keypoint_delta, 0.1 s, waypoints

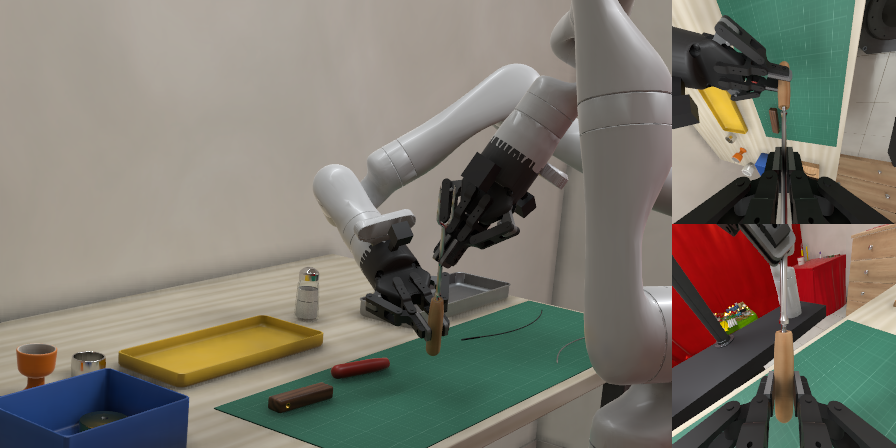R 158 403 1473, 42 40 -81, -90 24 -35, 18. L 170 284 1406, -50 87 -5, 64 33 -70, 5. Camera 501, 1 18 98, 100 -7 0

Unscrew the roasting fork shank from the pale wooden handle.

R500500500483505494516496507 L452488531580514461574527438
